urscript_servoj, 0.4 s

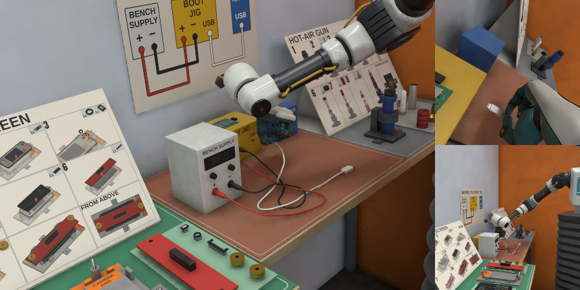R joints -18 55 85 37 -103 158, 168 -633 48, 1 -10 -100, -94 -35 3, 0, tips 17 38 106, 19 54 109, 7 45 63, -10 43 56, -22 42 51. Torso joints 439. Base. Camera 561 349 514, -23 -89 -40, -95 28 -9
servoj([-0.3066, 0.9680, 1.4795, 0.6423, -1.7995, 2.7614])
rq_move(255)
set_thumb([0.017, 0.038, 0.106])
set_index([0.019, 0.054, 0.109])
set_middle([0.007, 0.045, 0.063])
set_ring([-0.010, 0.043, 0.056])
set_little([-0.022, 0.042, 0.051])
set_torso([0.439])
set_base([0.000, 0.000, 0.0000])

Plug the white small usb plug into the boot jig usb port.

servoj([-0.2264, 0.9103, 1.3647, 0.5472, -1.7685, 2.6575])
rq_move(253)
set_thumb([0.017, 0.046, 0.102])
set_index([0.020, 0.046, 0.105])
set_middle([0.006, 0.045, 0.063])
set_ring([-0.011, 0.043, 0.055])
set_little([-0.021, 0.041, 0.051])
set_base([0.000, 0.000, 0.0002])
